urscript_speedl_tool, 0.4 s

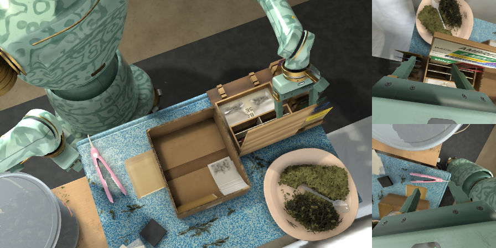R -312 933 255, -4 100 4, -77 -5 64, 72. L 282 997 401, 18 88 -45, -93 -1 -38, 89. Base. Camera 1147, -2 94 34, 100 2 0

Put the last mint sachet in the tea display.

speedl(in_tool([0.000, 0.000, 0.000, 0.00, 0.00, 0.00]), a=5) # right
rq_move(87) # right
speedl(in_tool([-0.039, -0.154, -0.011, 0.02, 0.10, 0.00]), a=5) # left
rq_move(50) # left
set_base([0.000, 0.000, 0.000])
